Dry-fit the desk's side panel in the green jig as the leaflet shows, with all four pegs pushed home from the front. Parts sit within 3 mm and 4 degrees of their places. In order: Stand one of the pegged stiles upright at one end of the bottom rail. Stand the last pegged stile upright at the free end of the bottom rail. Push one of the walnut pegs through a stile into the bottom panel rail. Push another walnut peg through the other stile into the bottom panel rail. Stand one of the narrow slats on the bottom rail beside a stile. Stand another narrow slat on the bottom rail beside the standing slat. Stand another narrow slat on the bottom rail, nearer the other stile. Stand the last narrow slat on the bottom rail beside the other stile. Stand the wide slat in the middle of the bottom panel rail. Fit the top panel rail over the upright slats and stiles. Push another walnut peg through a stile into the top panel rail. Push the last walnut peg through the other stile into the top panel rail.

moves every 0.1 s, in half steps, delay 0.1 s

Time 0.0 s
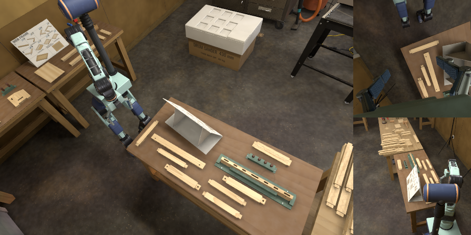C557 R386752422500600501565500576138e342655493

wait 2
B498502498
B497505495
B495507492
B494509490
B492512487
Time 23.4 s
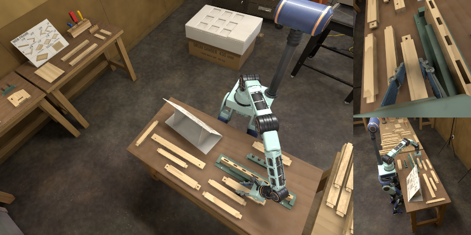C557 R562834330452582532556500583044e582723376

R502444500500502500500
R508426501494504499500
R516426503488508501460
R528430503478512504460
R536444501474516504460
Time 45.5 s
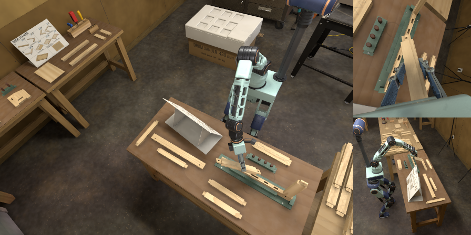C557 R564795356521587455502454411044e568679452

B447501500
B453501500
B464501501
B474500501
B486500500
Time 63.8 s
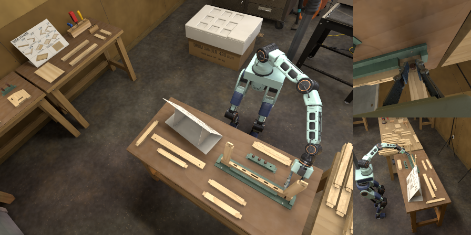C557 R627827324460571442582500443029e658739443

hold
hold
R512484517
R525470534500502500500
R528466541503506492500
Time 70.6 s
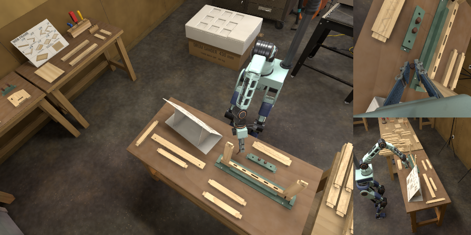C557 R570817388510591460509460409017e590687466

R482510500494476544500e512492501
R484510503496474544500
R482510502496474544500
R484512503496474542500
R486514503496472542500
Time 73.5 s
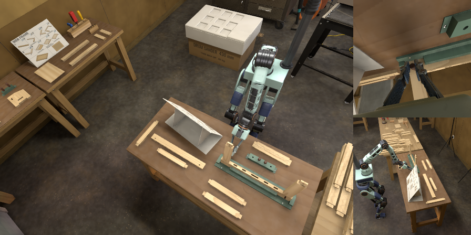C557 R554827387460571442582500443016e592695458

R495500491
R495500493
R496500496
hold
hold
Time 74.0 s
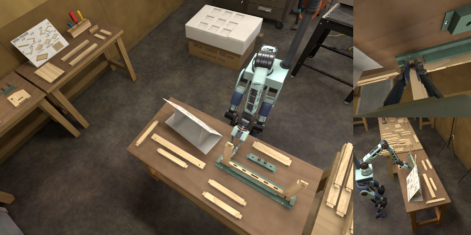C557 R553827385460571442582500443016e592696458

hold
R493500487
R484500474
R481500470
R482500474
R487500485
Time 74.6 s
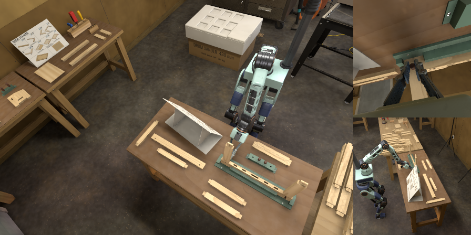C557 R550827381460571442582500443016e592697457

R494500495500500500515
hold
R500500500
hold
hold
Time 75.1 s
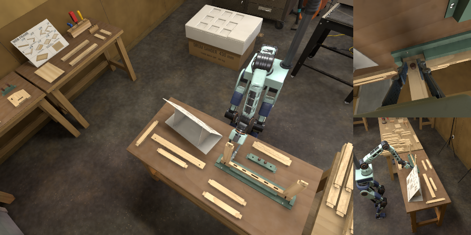C557 R549827379460571442582500443032e591698456

hold
R512486517e499482512
R525470536500500500515
R528454547502498500500
R524444546506494501500
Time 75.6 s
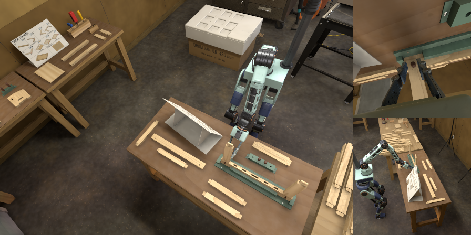C557 R552822384460571442583500444036e592694459

R506428541516486499500
R491410535524478498500
R478402526532472499500
R474402522536468499500
R476406516536466499500
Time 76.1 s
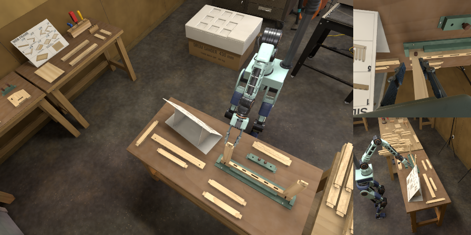C557 R552800393470582451592510461047e598675474

R474408516536466501500
R476416516536466501500
R479420514536464503500
R481426514536462503500
R485432515536462503500
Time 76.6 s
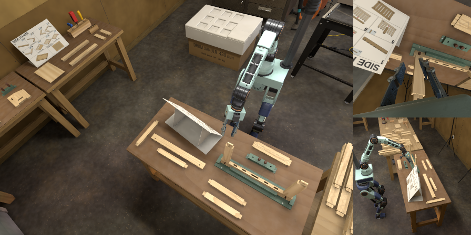C557 R546776398482594472598518498047e601669482

R489438513536464505500
R491444513533464507500
R495452514533464507500
R499460514533464507500
R503468512533464509500
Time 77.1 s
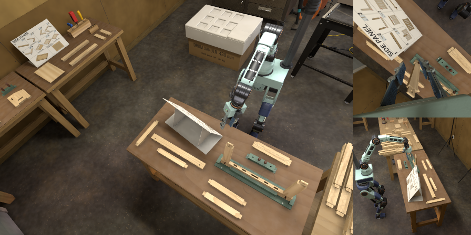C557 R543761401482598497591517538047e599672478

R505476512531464511500
R505486512525472508500
R505494509519480508500
R502498504
hold
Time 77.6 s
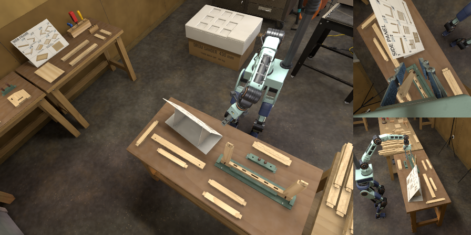C557 R545756404473595514576512563047e601675473

R498500502500500500500
hold
B501500500
B503498500
B508493500
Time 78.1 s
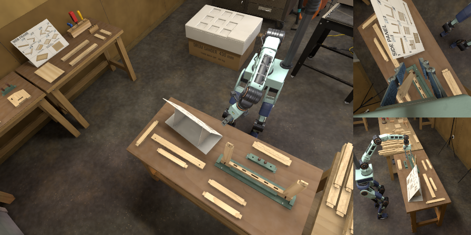C557 R544756404473595514576512563047e601675473

B514488500
B520483500
B524479500
B529475500
B533472500
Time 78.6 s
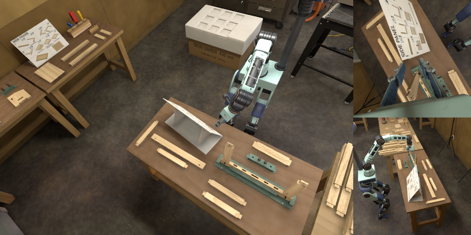C557 R532756401473595514576512563047e591675469

B537470500
B540467500
B541465500
R500500500 B542463500
B543463500
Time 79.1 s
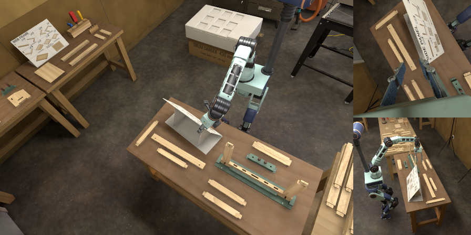C557 R506756392473595514576512563047e565675461

B544463500
B543464500
B541465500
B539467500
B535470500
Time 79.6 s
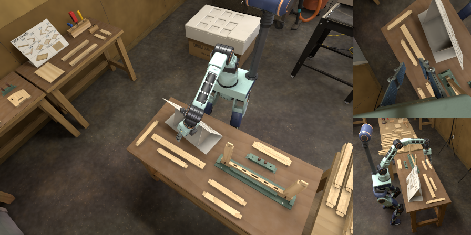C557 R476756383473595514576512563047e536675452

B532473500
B528476500
B524480500
B518485500
B513489500
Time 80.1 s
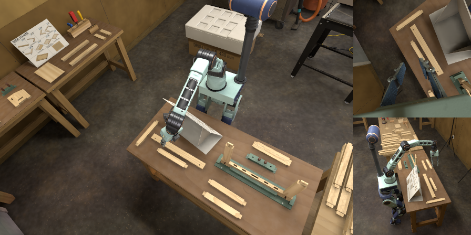C557 R457756376473595514576512563047e515675445

B507494500
hold
hold
hold
hold
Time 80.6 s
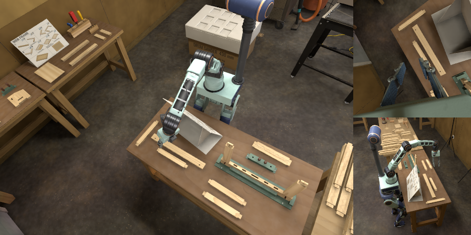C557 R454756375473595514576512563047e510675444

R502524504502498500500
R505552511506494503500
R501576512512488505500
R497586514515484509500
R499594516519482510500
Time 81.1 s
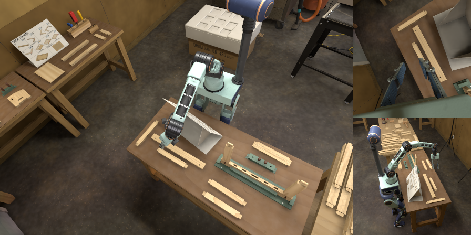C557 R454769378469593518572510569047e511677442

R502594518521480510500
R504596520519482512500
R506594519517484512500
R509592515515488509500
R507594513511490507500
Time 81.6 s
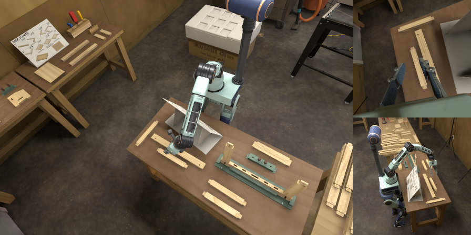C557 R455795383457585528559503581047e513686432

R503598510510492505500
R499596506506496505500
R493586505502498502500
R489572507
R487558509
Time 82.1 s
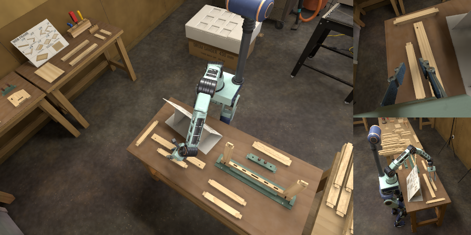C557 R454820385452582532555500583047e514700421

R489544507
R493524505
hold
hold
hold
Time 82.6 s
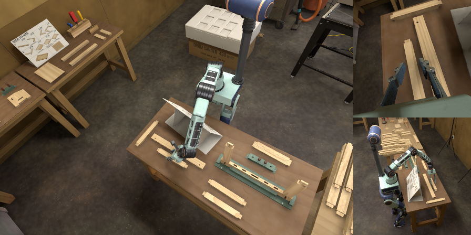C557 R452827386452582532555500584047e512706418

R500500500
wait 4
R502500500
hold
hold
hold
R496510502
R492520503
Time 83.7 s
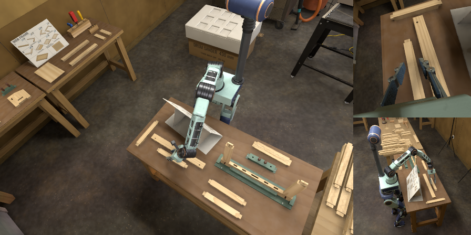C557 R453828386452582531555500584047e512706419

R489526505
R489528505
R492522503
R496516502
R498508500
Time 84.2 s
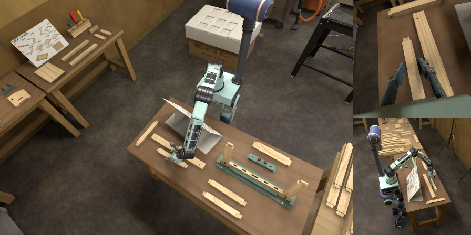C557 R450834388452582532555500584047e511710417

hold
hold
R500500502500500500460
R500500502500500500460
R500500500500500500460
R500498498500500500464
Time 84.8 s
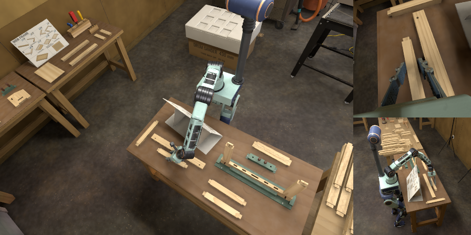C557 R450835388452582532555500584035e510711417

hold
R500500500
hold
hold
R500472500
R502444500
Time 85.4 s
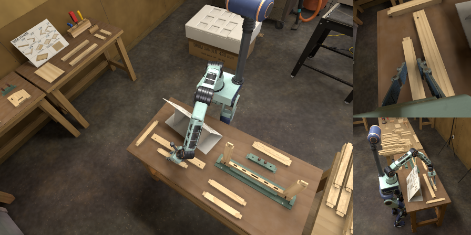C557 R450834388452582532555500584033e510711417

R506428499
R514426495
R529430487
R538440481
R527466488
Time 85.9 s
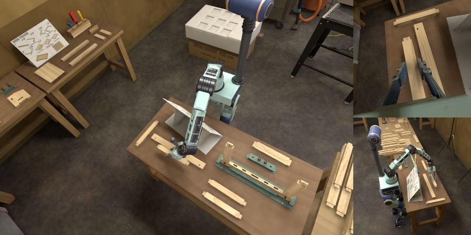C557 R454816386452582531555500584033e513699422

hold
hold
hold
R525478486500502500500
R551454470
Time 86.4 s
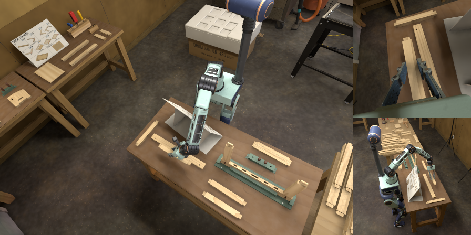C557 R457812385452582532555500583033e515697423

R570444460498504502500
R574446459494506503500
R578450457489510505500
R584450455485516507500
R586456456483520509500
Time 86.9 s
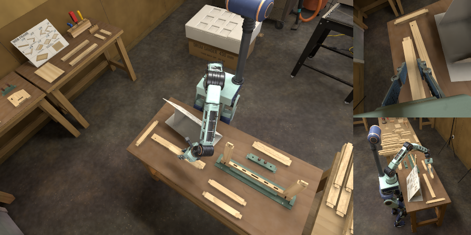C557 R477798374452582530560507579033e524692424

R584462455481520508500
R587464454477520508500
R587466454473520510500
R589470454469522509500
R590472456469522509500
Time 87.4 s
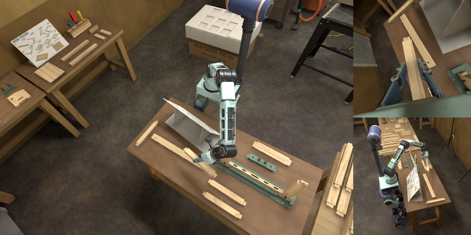C557 R501788361449584521573528562033e537690425

R590474458467520509500
R592478458467520507500
R596478457463518507500
R594482460463518507500
R594484462461518505500e563504518
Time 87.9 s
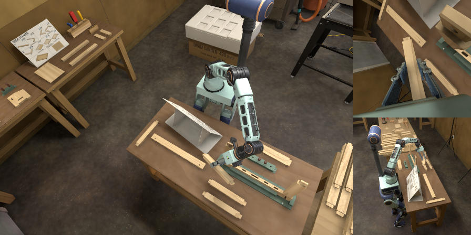C557 R526782350445584504579550535033e552690427

R598486463458516502500
R599488467458514500500
R599490467458514498500
R601494469456514498500
R601498473454514496500
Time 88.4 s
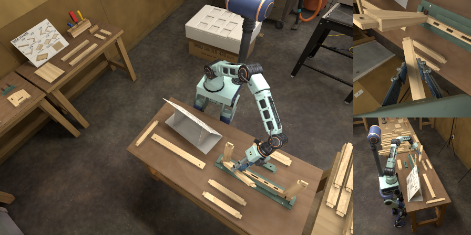C557 R553779341444580481582558500033e568692433

R604498477455514492500
R602500481455514490500
R602506483455514488500
R606508488453512486500
R603510493455512484500
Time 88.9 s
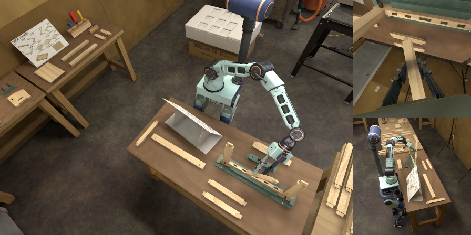C557 R581779335445571456584543466033e584697440

R602514499458512480500
R604520505458512478500
R600526509462512478500
R595534513468510481500
R583542514475508484500
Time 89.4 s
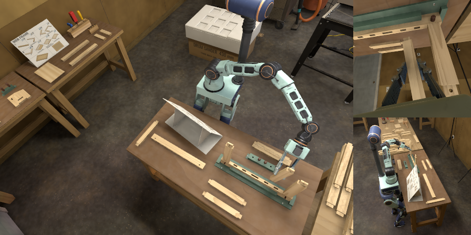C557 R609785336451560437583510445033e600707449

R548542500487504491500
R513534485
R493520483
R496506496
hold
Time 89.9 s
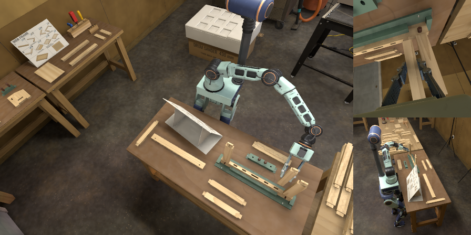C557 R617794335453557433582501442033e606720449

hold
hold
R487502489
R474504478
R472508475
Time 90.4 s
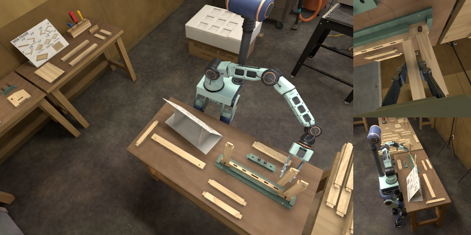C557 R615794334453557433582501443033e605719449

R478510480502500500500
R491508491
R496502496
hold
hold
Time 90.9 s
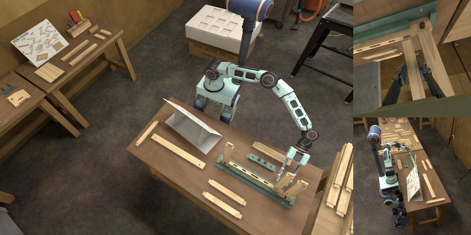C557 R612795330453558434582501443033e603721446

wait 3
R500502500
R498506498
R498510498
R500512498
R500512500
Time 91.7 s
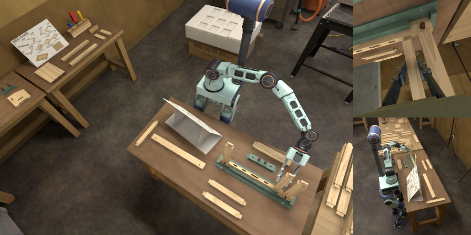C557 R611797330453558434582501443033e603721445

R500510500
R500504500
hold
R500500500
hold
R500502500
R500510500
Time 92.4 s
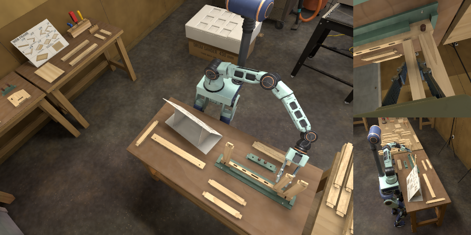C557 R611799330453558434582501443033e603723445

R500520500
R500516500
R500506500500498500513
hold
hold
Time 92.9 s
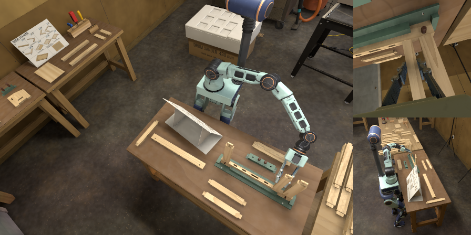C557 R611801330453558433582501443033e604724445

hold
hold
hold
hold
hold
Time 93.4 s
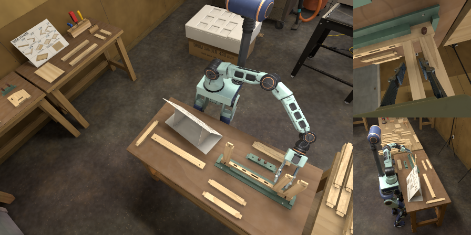C557 R611802330453558433582501443046e604724445

hold
hold
hold
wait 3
R514484517
R525468538500502498508
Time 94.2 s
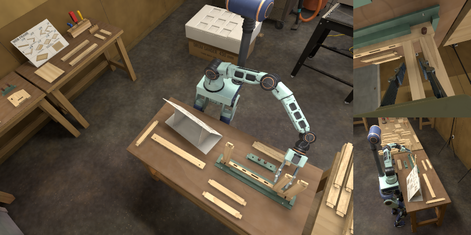C557 R611802330453558434582501443046e604724445

R521464558503504494500
R504474567507510489500
R472492566512518479500
R442508561517526467500
R426518543519530464500
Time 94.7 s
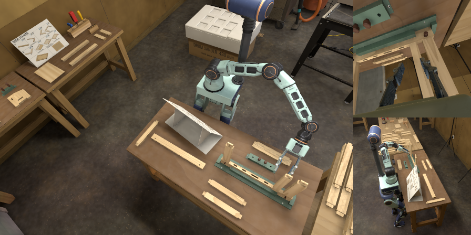C557 R613795344454565439578497438054e604710454

R419522525520534462500
R419526507520534462500
R418524495517534463500
R421524483515534463500
R422524475513536463500
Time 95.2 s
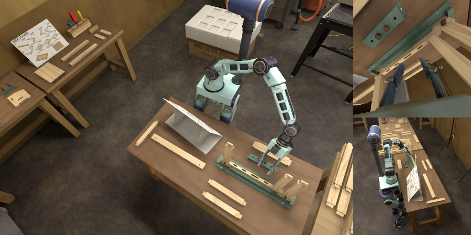C557 R592801350467587464552485416054e588694445

R421524467513536465500
R421522461511536465500
R424522457509536465500
R426522455505536464500
R426520453503536462500
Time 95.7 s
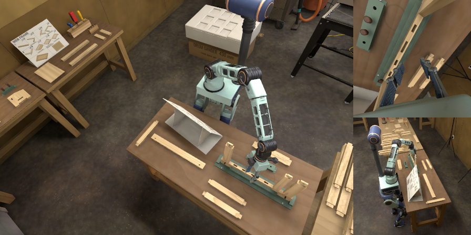C557 R571807341489598482515484402054e565695428

R428520453503536462500
R428518453501536462500
R434518458499536464500
R439516466497536464500
R442518473495534461500
